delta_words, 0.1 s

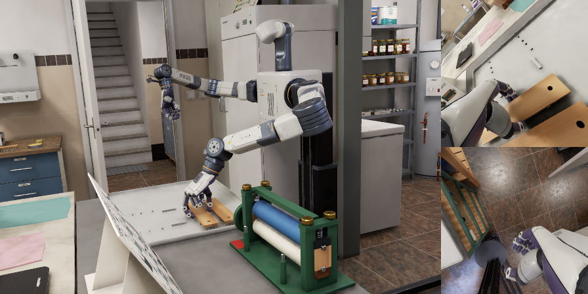R -235 219 1936, 60 64 -48, -49 77 41, 37, tips 14 21 124, 21 73 125, 4 73 125, -13 73 122, -27 75 109. L -98 477 1253, 11 99 4, 93 -12 35, 46, tips 15 -17 125, 23 -78 125, 7 -78 125, -9 -40 59, -21 -39 53. Base. Camera 501, -1 20 98, 100 6 0

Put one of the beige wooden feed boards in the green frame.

R open 1t500499500i500500500m500500500l500500500 L right 1 up 38 near 13 ccw 1 close 15t501485498i499508499m500508498r499499498l500499499 B500500500
